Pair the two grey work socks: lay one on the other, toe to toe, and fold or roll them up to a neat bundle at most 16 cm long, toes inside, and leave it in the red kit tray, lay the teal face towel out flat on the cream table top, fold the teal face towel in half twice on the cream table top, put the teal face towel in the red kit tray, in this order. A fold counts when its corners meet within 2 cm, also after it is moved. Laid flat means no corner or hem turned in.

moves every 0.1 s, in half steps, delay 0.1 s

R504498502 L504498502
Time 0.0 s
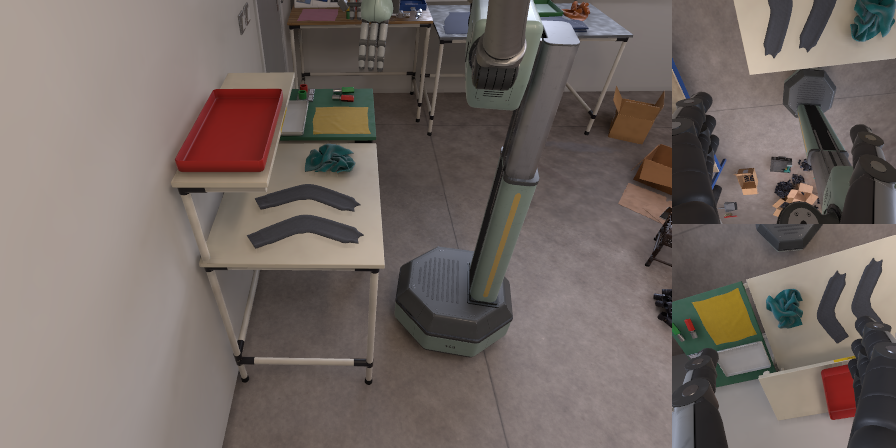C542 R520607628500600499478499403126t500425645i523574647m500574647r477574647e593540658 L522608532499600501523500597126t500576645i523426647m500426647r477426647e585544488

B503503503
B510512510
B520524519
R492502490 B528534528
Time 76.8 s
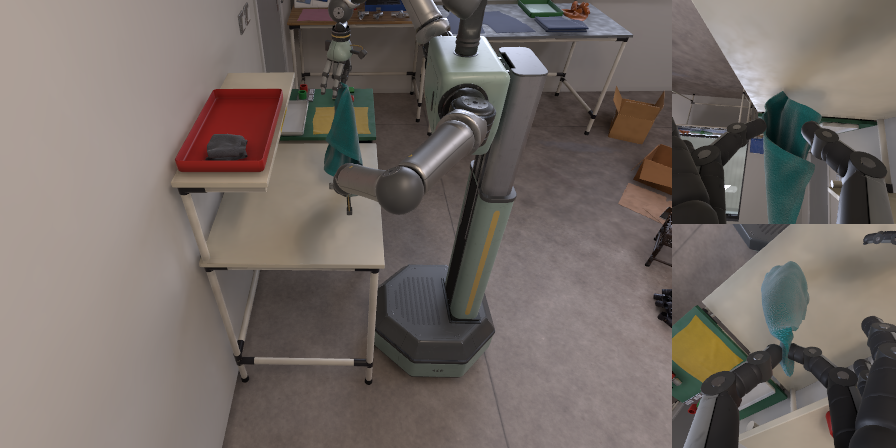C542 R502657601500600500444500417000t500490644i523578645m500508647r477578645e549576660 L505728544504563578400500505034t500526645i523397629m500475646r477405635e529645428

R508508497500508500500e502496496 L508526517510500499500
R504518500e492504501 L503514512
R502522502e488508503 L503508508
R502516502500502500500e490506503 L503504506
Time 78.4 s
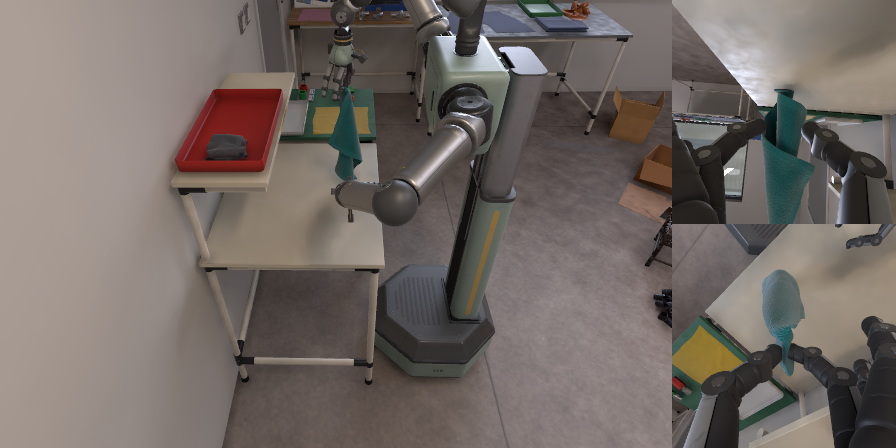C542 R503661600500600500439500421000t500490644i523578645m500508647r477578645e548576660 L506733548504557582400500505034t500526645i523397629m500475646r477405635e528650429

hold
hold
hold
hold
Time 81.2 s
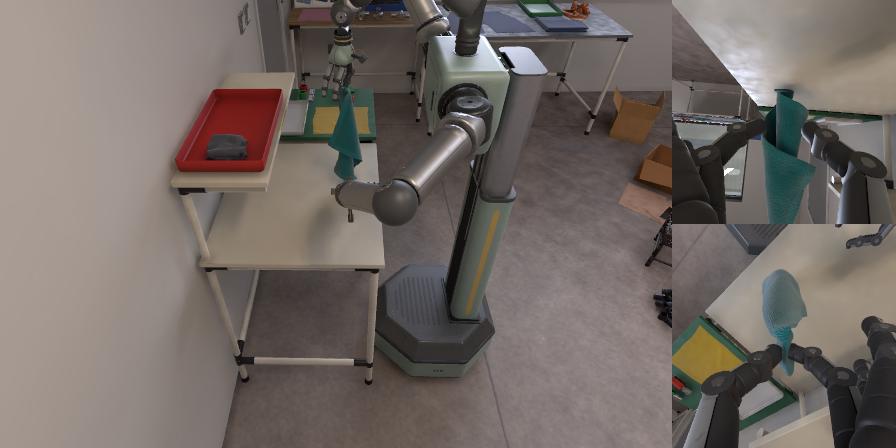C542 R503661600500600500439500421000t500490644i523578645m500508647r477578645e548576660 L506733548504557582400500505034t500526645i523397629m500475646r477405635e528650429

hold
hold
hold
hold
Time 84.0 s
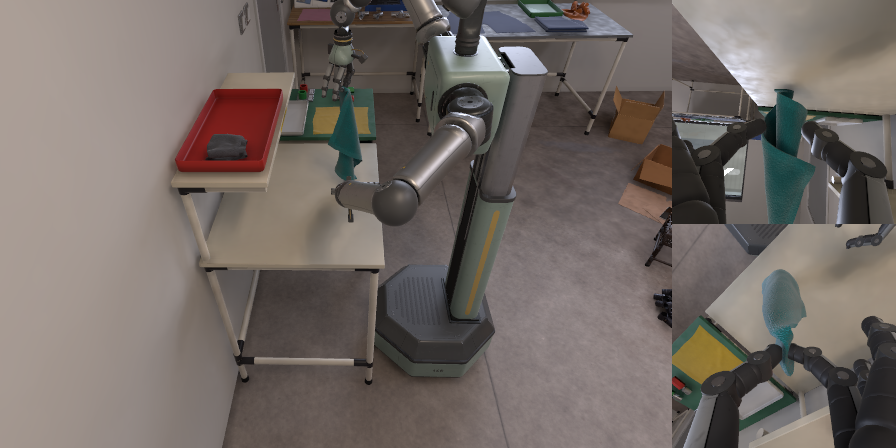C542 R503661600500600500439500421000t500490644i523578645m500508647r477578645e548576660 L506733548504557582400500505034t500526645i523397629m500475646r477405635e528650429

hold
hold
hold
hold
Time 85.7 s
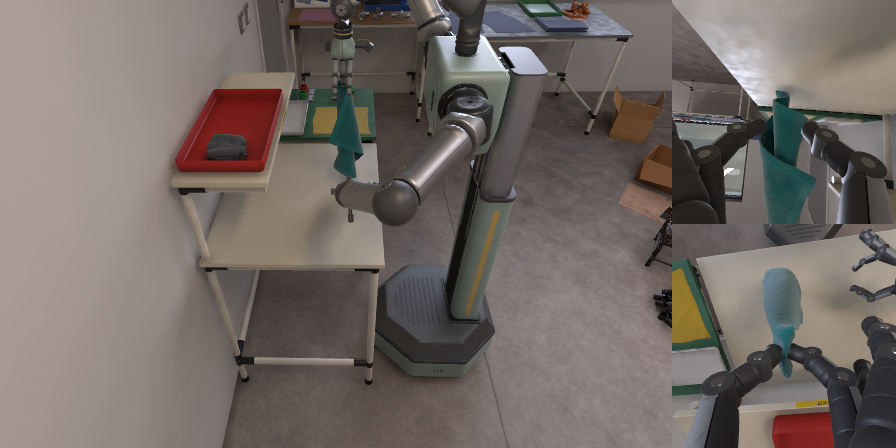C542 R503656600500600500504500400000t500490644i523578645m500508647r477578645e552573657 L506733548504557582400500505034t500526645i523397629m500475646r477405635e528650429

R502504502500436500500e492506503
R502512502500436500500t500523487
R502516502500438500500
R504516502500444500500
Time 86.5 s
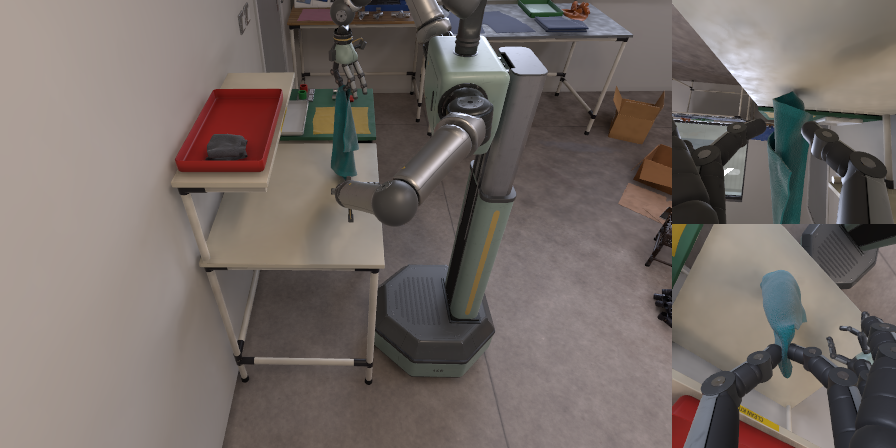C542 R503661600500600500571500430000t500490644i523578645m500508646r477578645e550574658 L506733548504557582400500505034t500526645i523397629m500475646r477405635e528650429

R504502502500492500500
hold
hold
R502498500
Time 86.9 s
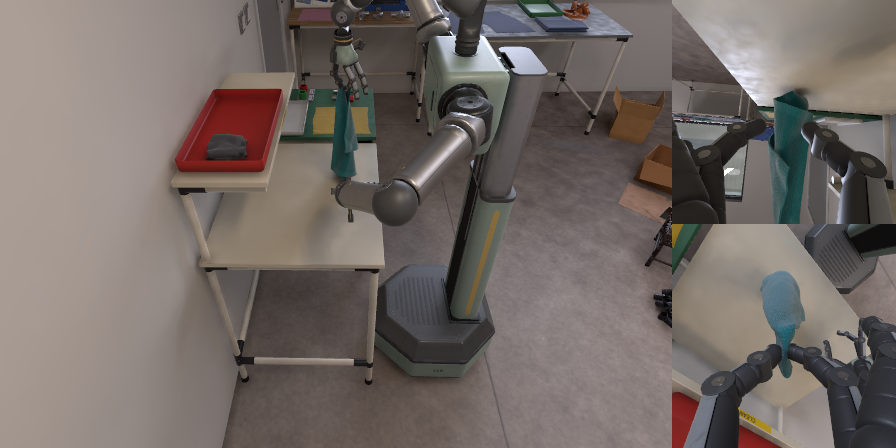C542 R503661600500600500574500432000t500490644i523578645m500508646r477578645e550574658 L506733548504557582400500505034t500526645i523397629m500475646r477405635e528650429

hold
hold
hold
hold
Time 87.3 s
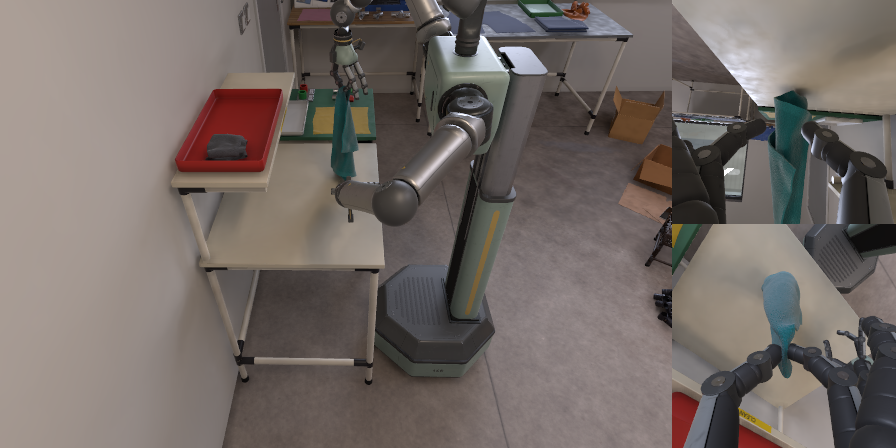C542 R503661600500600500574500432000t500490644i523578645m500508646r477578645e550574658 L506733548504557582400500505034t500526645i523397629m500475646r477405635e528650429

hold
hold
hold
hold
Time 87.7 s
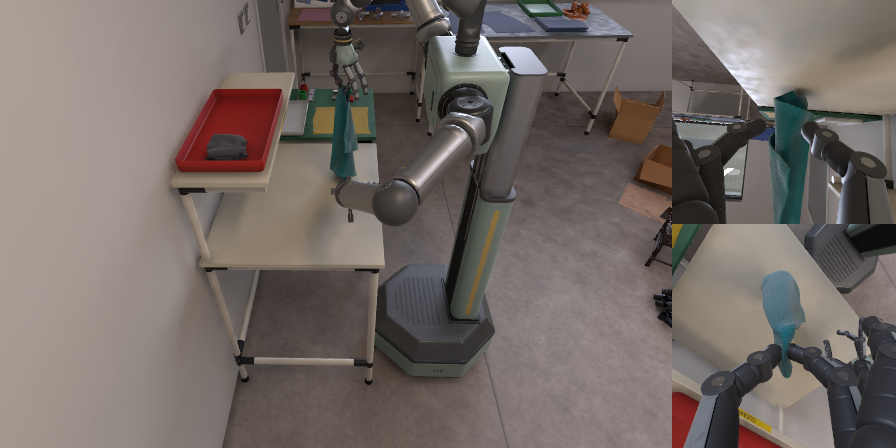C542 R503661600500600500574500432000t500490644i523578645m500508646r477578645e550574658 L506733548504557582400500505034t500526645i523397629m500475646r477405635e528650429

hold
hold
hold
hold
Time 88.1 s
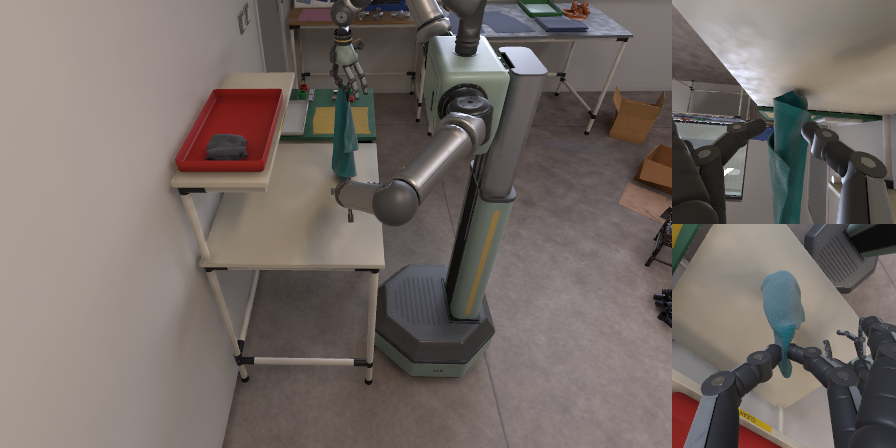C542 R503661600500600500574500432000t500490644i523578645m500508646r477578645e550574658 L506733548504557582400500505034t500526645i523397629m500475646r477405635e528650429

hold
hold
hold
hold
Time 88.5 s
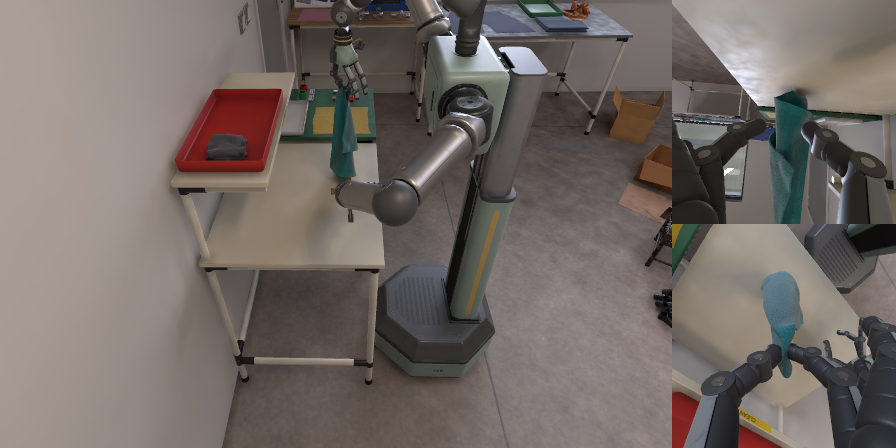C542 R503661600500600500574500432000t500490644i523578645m500508646r477578645e550574658 L506733548504557582400500505034t500526645i523397629m500475646r477405635e528650429

hold
hold
hold
hold
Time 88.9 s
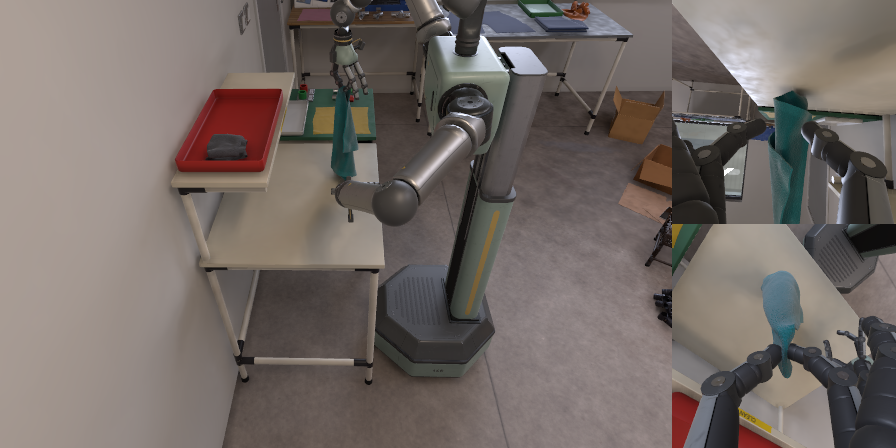C542 R503661600500600500574500432000t500490644i523578645m500508646r477578645e550574658 L506733548504557582400500505034t500526645i523397629m500475646r477405635e528650429

hold
hold
hold
hold
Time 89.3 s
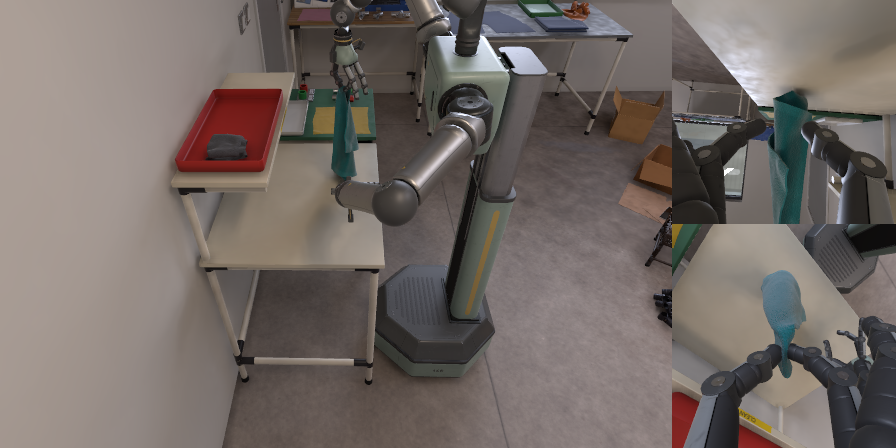C542 R503661600500600500574500432000t500490644i523578645m500508646r477578645e550574658 L506733548504557582400500505034t500526645i523397629m500475646r477405635e528650429

hold
hold
hold
hold
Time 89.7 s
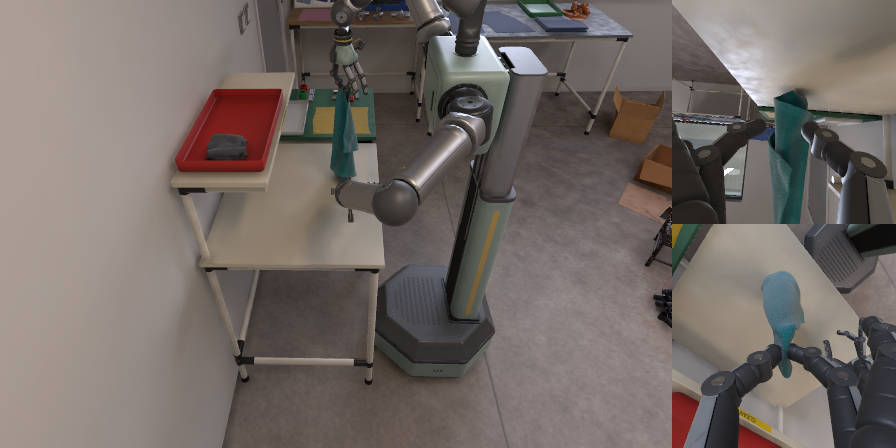C542 R503661600500600500574500432000t500490644i523578645m500508646r477578645e550574658 L506733548504557582400500505034t500526645i523397629m500475646r477405635e528650429

hold
hold
hold
hold
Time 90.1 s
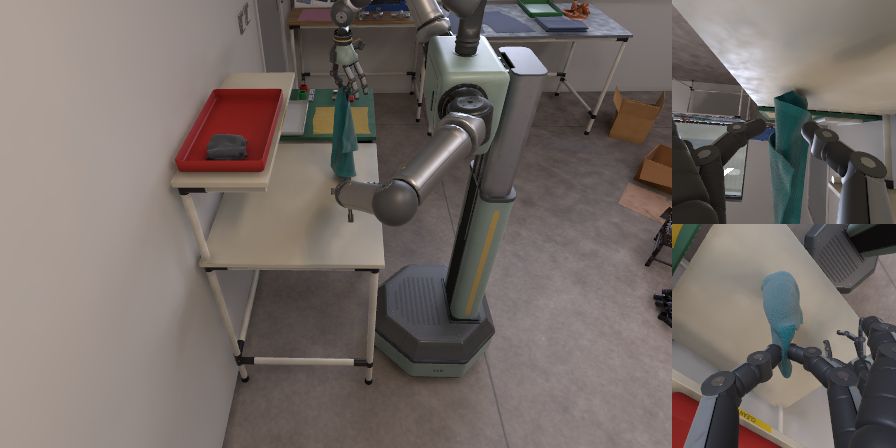C542 R503661600500600500574500432000t500490644i523578645m500508646r477578645e550574658 L506733548504557582400500505034t500526645i523397629m500475646r477405635e528650429

L499490514t500499500r500493494
L497480528502498502500t500498500m500503500
L492466549506498501500t500495499i500502502m500508498r500496496
L488454565510498499500t500499500i500500499m500501500r500496496
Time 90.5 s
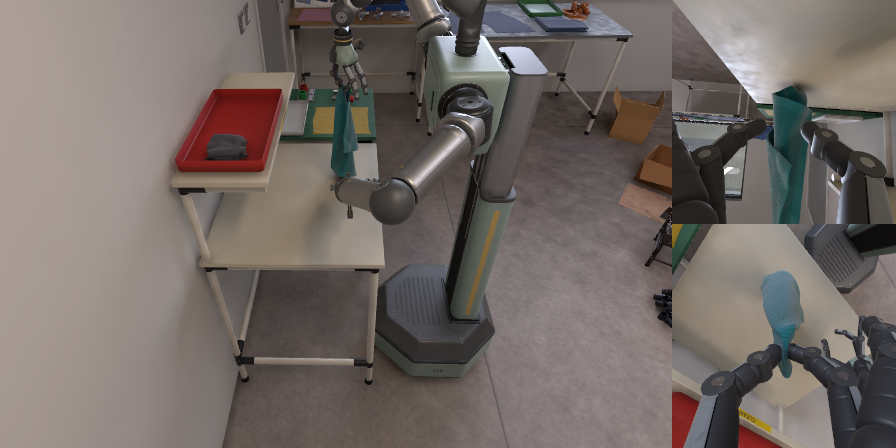C542 R503661600500600500574500432000t500490644i523578645m500508646r477578645e550574658 L504729554503555583400500504030t500525645i523398630m500478646r477401633e525651432

L485448578510500499500t500501501r500496496
L483446582510500499500r500496496e454498546
L489452579510498501500i500496496e456498548
L495460575508498501500i500496496
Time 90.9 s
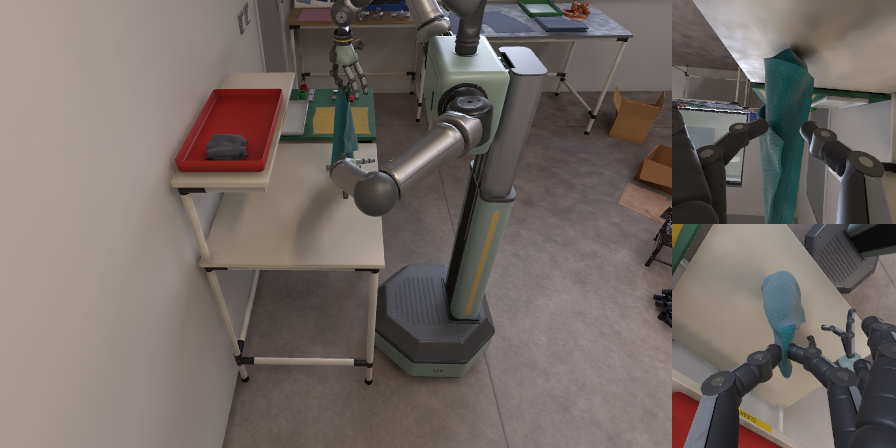C542 R503661600500600500574500432000t500490644i523578645m500508646r477578645e550574658 L501718571503549587400500503031t500526645i523401632m500477646r477402634e516650441

L506474564
L511486557502500500500
L517496551r500496496
L516498545
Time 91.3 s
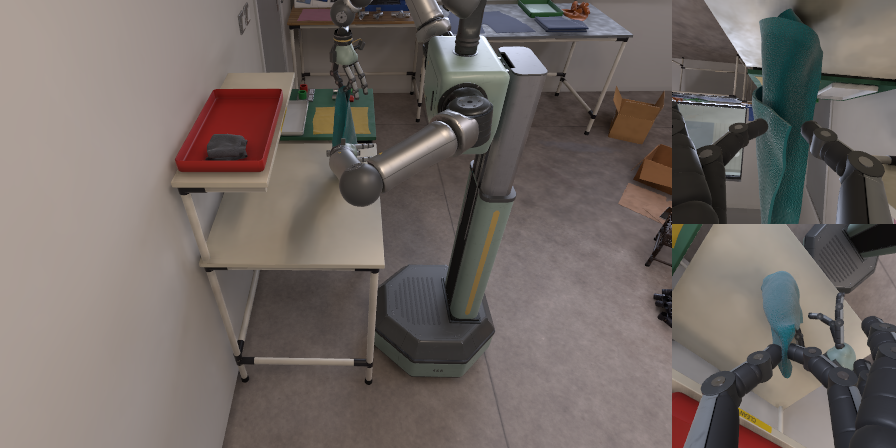C542 R503661600500600500574500432000t500490644i523578645m500508646r477578645e550574658 L502715584503547588400500503032t500526645i523401632m500477646r477403634e509652450

L513498535i500496496
L508498521t500497499m500501500r500495495
L507498511t500494499m500504500
L504496504i500496496
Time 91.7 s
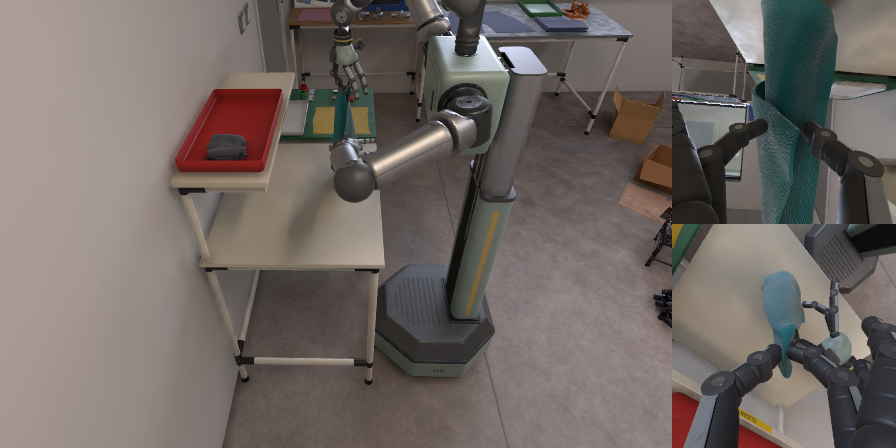C542 R503661600500600500574500432000t500490644i523578645m500508646r477578645e550574658 L504715589503547588400500503029t500524645i523401633m500478646r477403634e507654455

Lt500495500m500504500
L502496500t500495500m500504500
L502494502t500496500i500496496m500504500
Lt500495500m500504500
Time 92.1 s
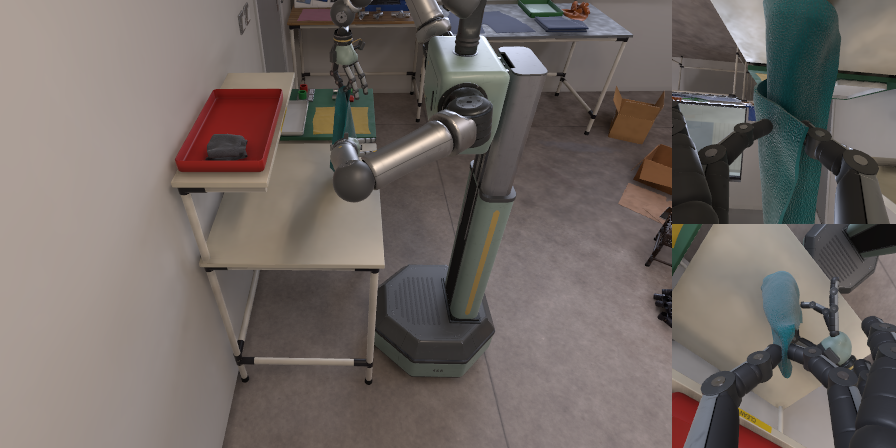C542 R503661600500600500574500432000t500490644i523578645m500508646r477578645e550574658 L504714590503547588400500503018t500518645i523402633m500483646r477402634e507654455

L504496502t500496500m500504500
L504496502t500496500m500504500
L502494502t500496500m500504500
Lt500496500m500504500
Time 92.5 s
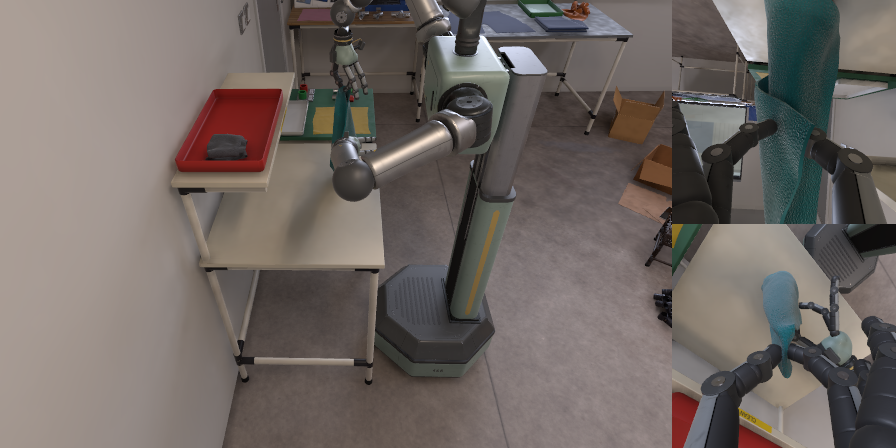C542 R503661600500600500574500432000t500490644i523578645m500508646r477578645e550574658 L504713590503547588400500503009t500514645i523402633m500487646r477402634e507653455

Lt500496500m500504500
L502498500t500496500m500504500
Lt500496500m500504500
Lt500495500m500505500
Lt500495500m500506500
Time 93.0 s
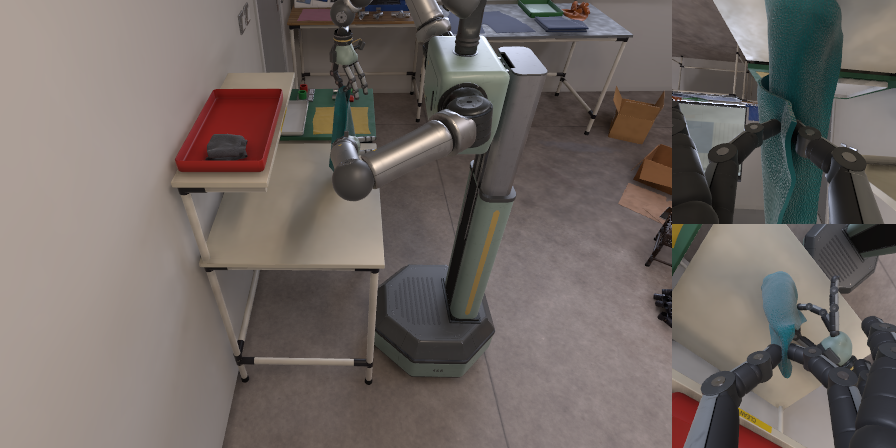C542 R503661600500600500574500432000t500490644i523578645m500508646r477578645e550574658 L504713590503547588400500503002t500510646i523402633m500490648r477402634e507653455

Lt500494499m500507499
Lt500496499m500506498
Lt500487494i500497498m500519491r500497497
Lt500478488i500501500m500532481r500499500
Lt500472483i500504503m500539473r500503502
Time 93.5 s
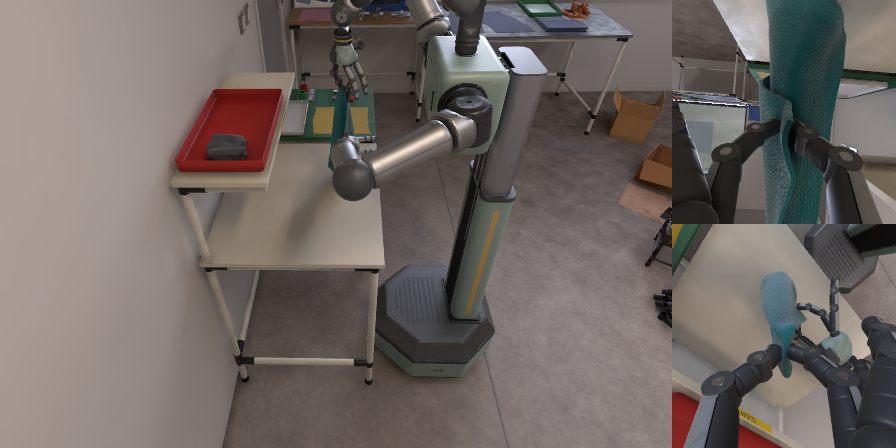C542 R503661600500600500574500432000t500490644i523578645m500508646r477578645e550574658 L504713590503547588400500503001t500510646i523401633m500491648r477403634e507653455

Li500506505r500505503
Lt500473484i500507505r500507505
L504498498i500507505r500507504
R504496500500506500500 L504494496498500500500i500506504r500507504
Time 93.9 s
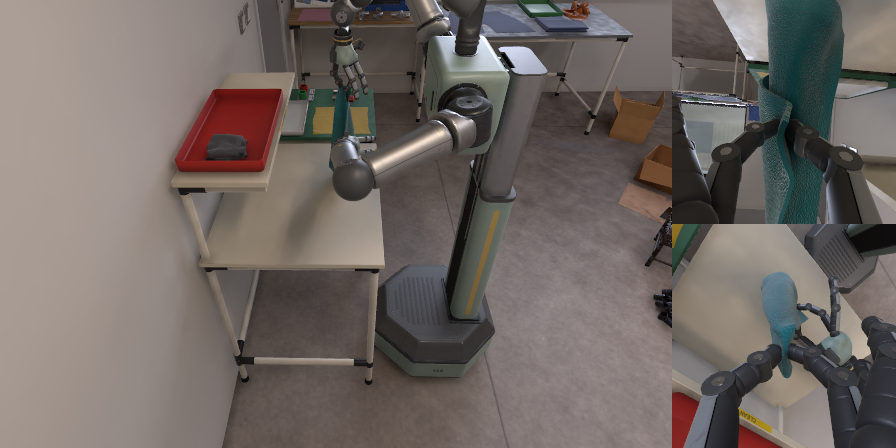C542 R503661600500600500574500432000t500490644i523578645m500508646r477578645e550574658 L504713590503547588400500503000t500509646i523408638m500491647r477408638e507653455

R506492499500514500500 L505490489496500500500i500506504r500507504e498478498
R510488499500522500500 L507482483492500501500i500505503r500507504e499470494
R512484499500530500500 L508476475488500501500r500507504e503460486
R514482499500542500500 L509470467484500501500r500506503
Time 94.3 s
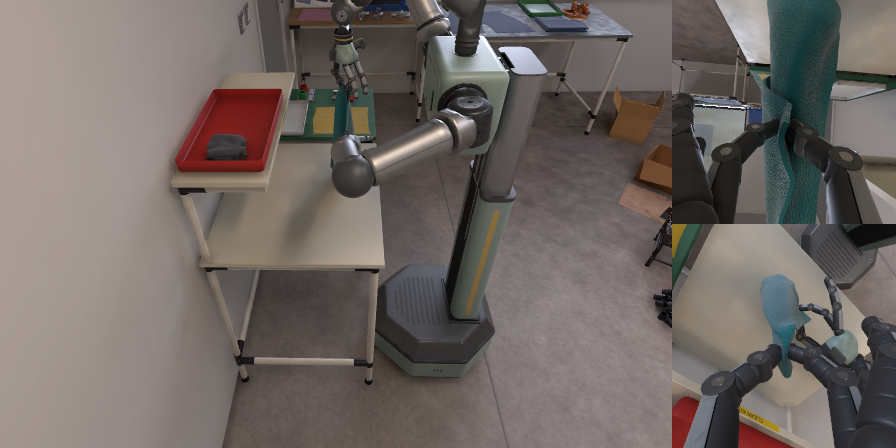C542 R504660600500600500565500424000t500490644i523578645m500508646r477578645e551574659 L505711587503551586400500503000t500509646i523415642m500491647r477417643e507647453

R518478498500552502500 L510464459480500502500i500502501
R520476498500556502500 L514458455478502500500i500502501r500503501
R520472498500562500500 L514454453476502500500
R520472498500564500500e510496499 L514456453476502500500i500502501
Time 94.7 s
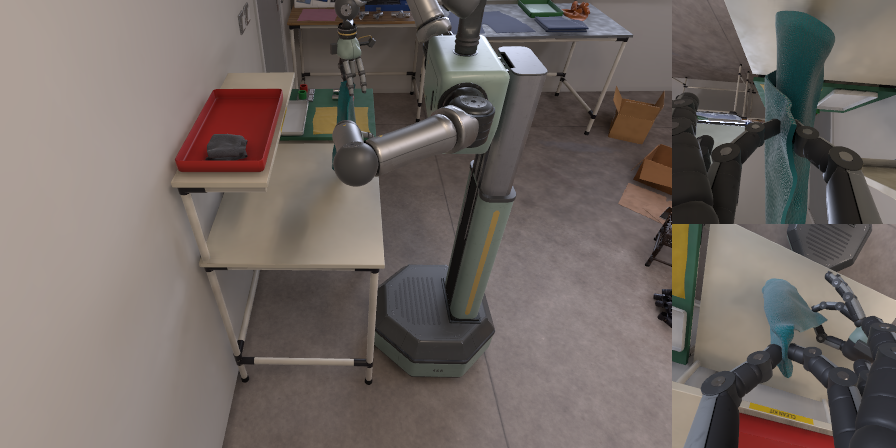C542 R507655600500600500530500405000t500490644i523578645m500508646r477578645e553574661 L507703578503563578400500503000t500509646i523417643m500491647r477422645e509633450

R520476498502564498500e510494497 L514454451476502500500
R524480496502564496500e503496494 L518454450474502498500
R526486496503564494500e499496494 L522454450473502494500i500501500
R528492495505564491500 L524452452473502490500i500501500
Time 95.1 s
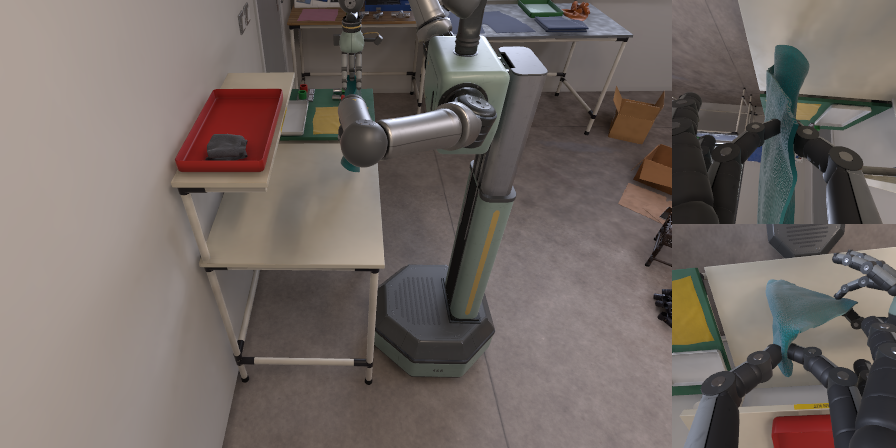C542 R511651599502600501483501402000t500490644i523578645m500508646r477578645e555573660 L510693567504576565400501505000t500509646i523418644m500491647r477423645e514619447

R530498495507562489500e501490486 L526452451471504489500i500502501
R533504493507560485500e503490484 L530452451468504485500i500503501
R537510493509560483500e491498491 L534452453468504483500
R540516494508560481500e478512502 L538452456468506481500
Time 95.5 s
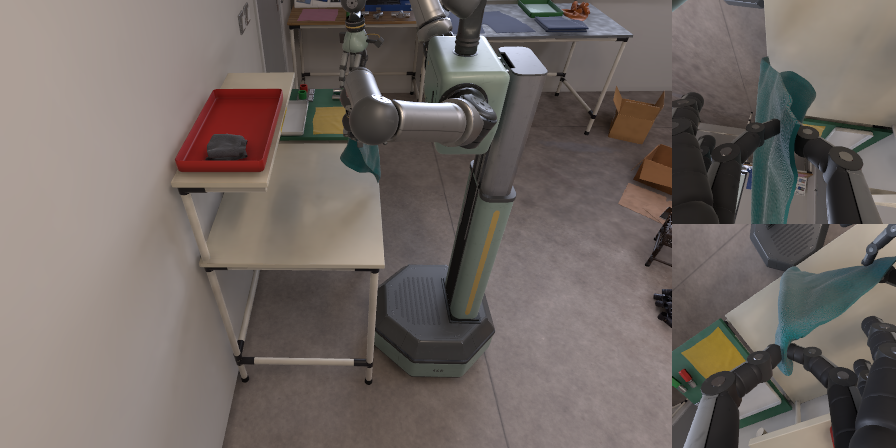C542 R518651598513599503441510420000t500490644i523578645m500508646r477578645e554572658 L516683556513587547401512505000t500509646i523421645m500491648r477423645e518606448

R542520496506554479500e475520510 L541456460468508481500
R548528498506546477500 L547460466468508479500
R554538499506538477500 L554464471468508477500e502454542
R558546501506530477500 L556474479470510475500e494462549
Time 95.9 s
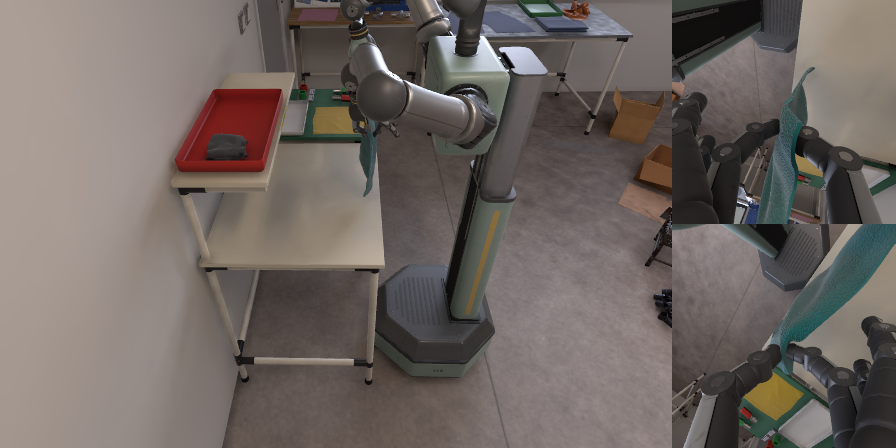C542 R528656597529596500418525448000t500490644i523578645m500508646r477578645e549577662 L526675547528593525404527505000t500509646i523422645m500491648r477423645e521595454

R558554501506522475500 L557488485472510474500
R554566501504514476500 L553508489476510476500
R546574500500508478500 L546526494480508478500
R534574501500506482500 L538538495484506481500
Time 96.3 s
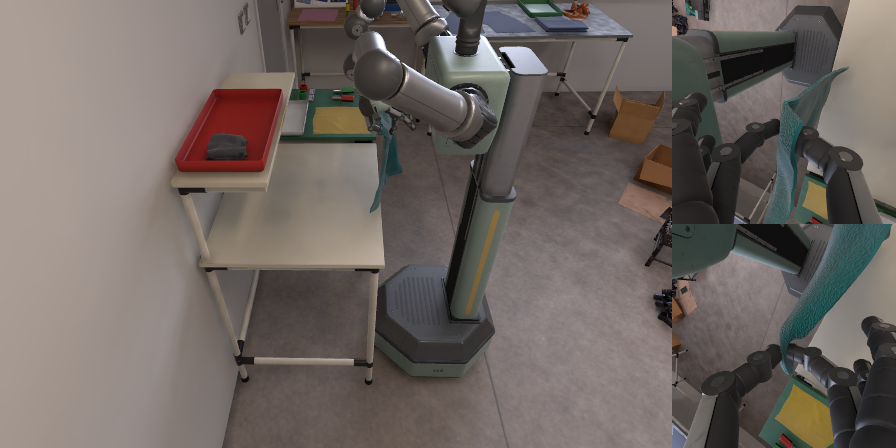C542 R540669597546589499418542461000t500490644i523578645m500508646r477578645e540588667 L537674543545589505411545505000t500509645i523422645m500491648r477423645e516594465

R524566502501502486500 L526542498491504485500
R516556499499500490500 L516544497495502488500
R510544497499500492500 L510542497499502492500
R506530499 L506530497
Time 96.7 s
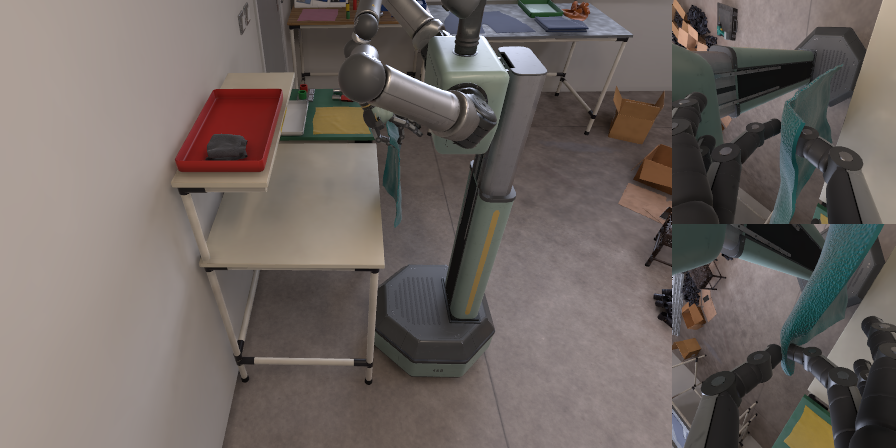C542 R544683597555584498422550462000t500490644i523578645m500508646r477578645e532597667 L542683543555584497416555503000t500509645i523422645m500491648r477423645e510600470

R504516500m500465477 L504518500500500498500
R502506498
hold
R502498500
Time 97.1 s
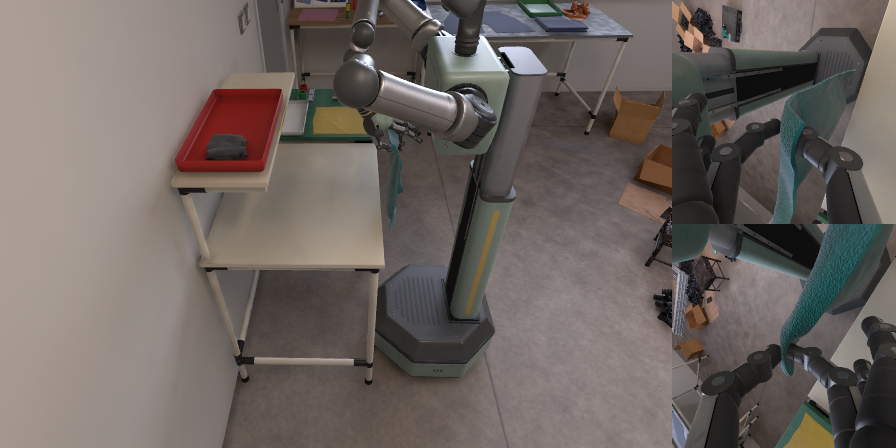C542 R544687597556583498423551462000t500490644i523578645m500508646r477578645e531598666 L543687543556583497417556504000t500509645i523422645m500491648r477423645e509601471

hold
hold
hold
hold
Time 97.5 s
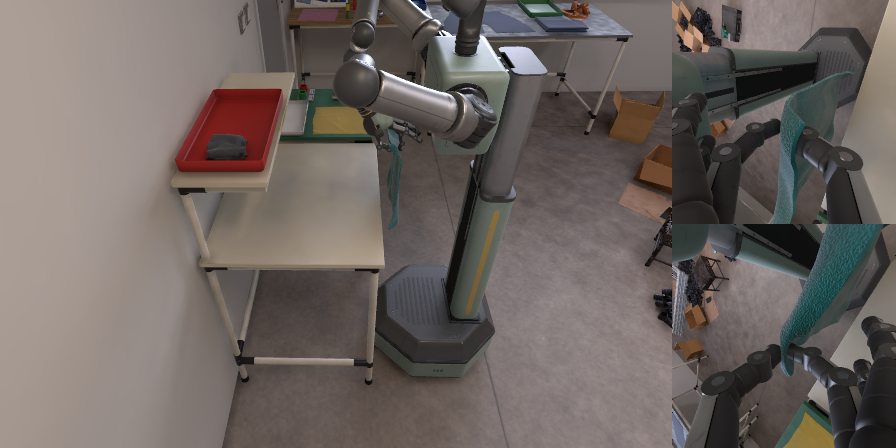C542 R544687597556583498423551462000t500490644i523578645m500508646r477578645e531598666 L542687543556583497417556504000t500509645i523422645m500491648r477423645e509601471

L502500498
hold
hold
hold
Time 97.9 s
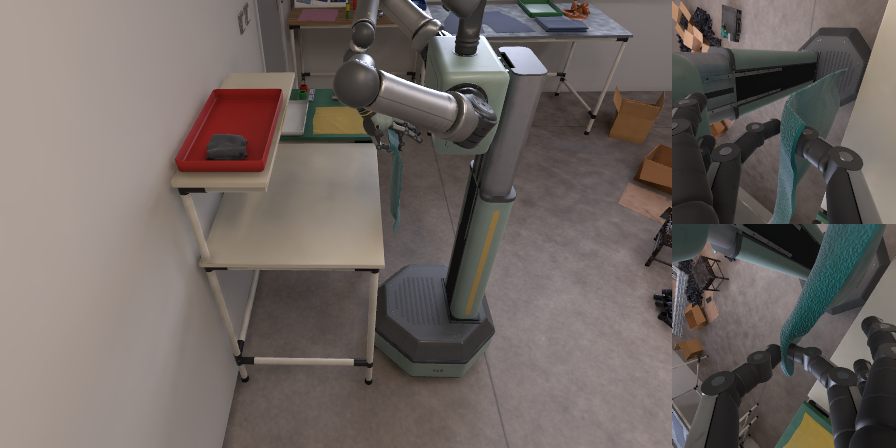C542 R544687597556583498423551462000t500490644i523578645m500508646r477578645e531598666 L542687543556583497417556503000t500509645i523422645m500491648r477423645e509601471

hold
hold
hold
hold
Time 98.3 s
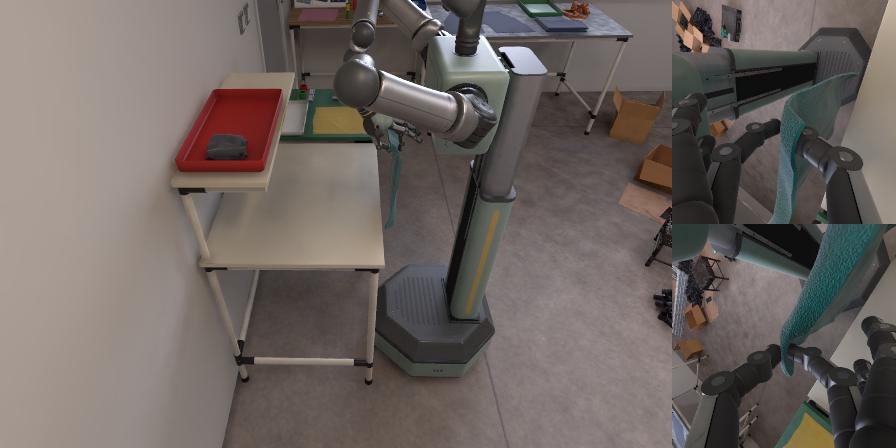C542 R544687597556583498423551462000t500490644i523578645m500508646r477578645e531598666 L542687543556583497417556503000t500509645i523422645m500491648r477423645e509601471

hold
hold
R494504499500500502500 L494504501500500504500e502492504
R484512499501500508500 L482512502501500510500e503490508
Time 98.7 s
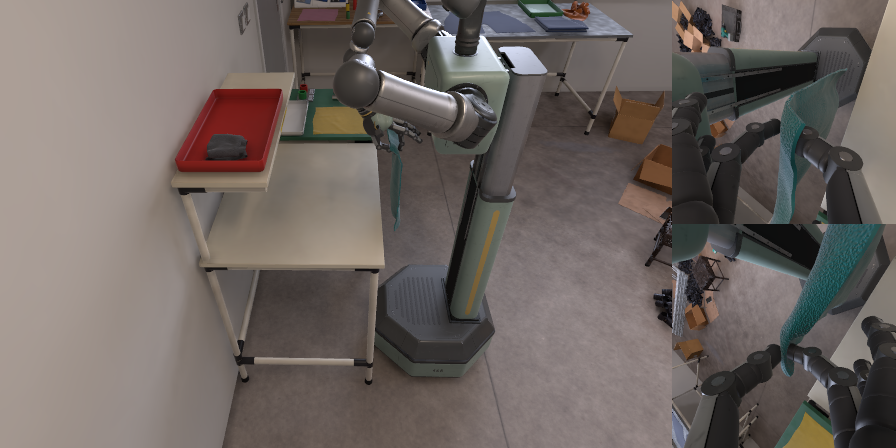C542 R544687597556583498422551462000t500490644i523578645m500508646r477578645e531598666 L542687543556583497417556504000t500509645i523422645m500491648r477423645e509601471

R468524501499502516500 L466522501501500516500e501490510
R452532500500502522500 L454532500502500522500e499492514
R438542502502502526500 L440542501502500526500e498494518
R430550502505506528500 L430550502501500528500
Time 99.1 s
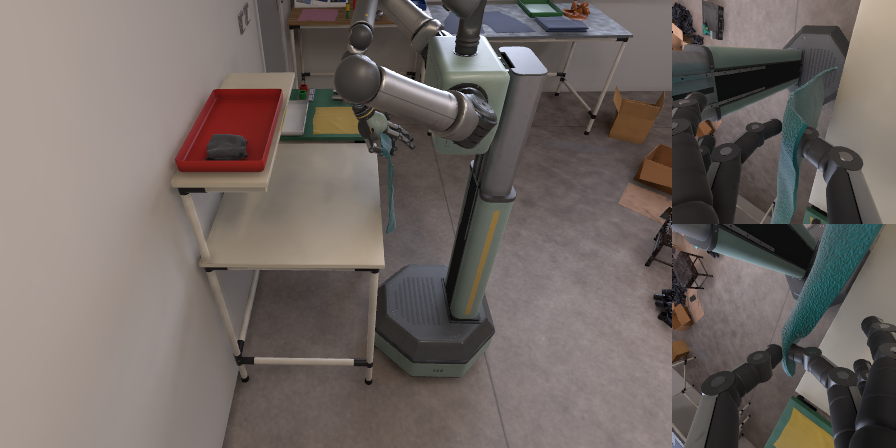C542 R535693598545589498416541463000t500490644i523578645m500508646r477578645e529598664 L533693543544590498410544504000t500509645i523422645m500491648r477423645e509599474

R424554503504514526500 L424556503500500526500
R420558503504518524500 L422560503502500524500
R420564503504522522500e472526484 L418562503502500520500
R418566501506526520500e467544487 L418564503502500520500
